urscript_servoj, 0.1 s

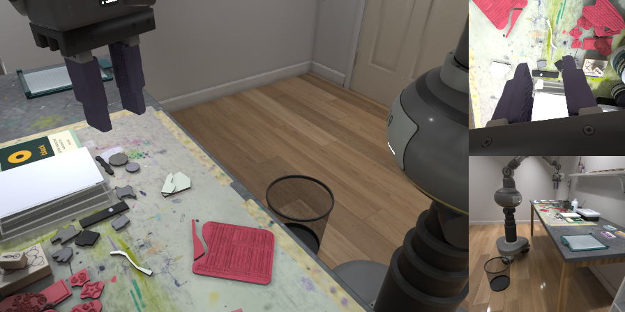R joints -30 41 2 84 -2 55 58, 511 298 1041, 0 0 -100, 42 91 0, 34. Torso joints 191. Camera 319 594 1215, 18 -79 -58, -98 -21 -1
servoj([-0.5310, 0.7177, 0.0374, 1.4621, -0.0334, 0.9608, 1.0070])
rq_move(164)
set_torso([0.191])

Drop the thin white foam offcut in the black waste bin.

servoj([-0.5301, 0.7224, 0.0388, 1.4698, -0.0346, 0.9482, 1.0075])
set_torso([0.165])
